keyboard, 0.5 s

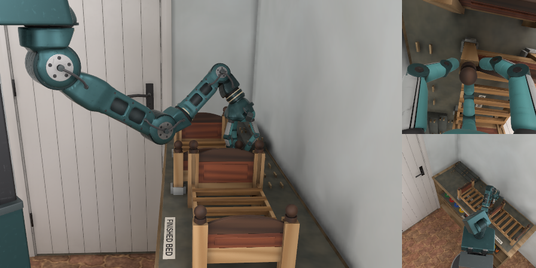R 133 405 1161, 2 100 -4, -96 3 29, 39, tips 0 -27 152, 24 14 152, -25 14 152. Base. Camera 580, 1 30 95, 100 -2 0

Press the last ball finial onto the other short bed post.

> a4 r54 s4 i2 l2 z25 thumb 0 -15 0 index 12 7 0 middle -13 8 0
